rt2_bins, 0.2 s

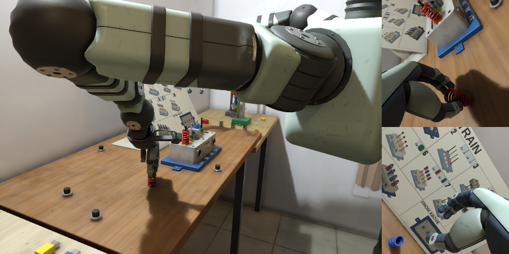R 662 -151 191, 0 0 -100, 86 52 0, 34, tips 12 16 104, 20 63 105, 5 63 105, -8 34 55. L 416 221 41, 0 0 -100, -74 68 0, 21, tips 13 -22 105, 20 -55 105, 5 -55 105, -8 -34 56. Base. Camera -137 584 350, 72 -64 -27, -66 -75 3

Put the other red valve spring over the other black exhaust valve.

0 128 128 128 128 128 128 147 128 128 128 128 128 128 128 128 128 128 128 128 128 128 128 128 128 128 202 128 126 128 128 129 128 128 129 128 128 128 127 128 128 128
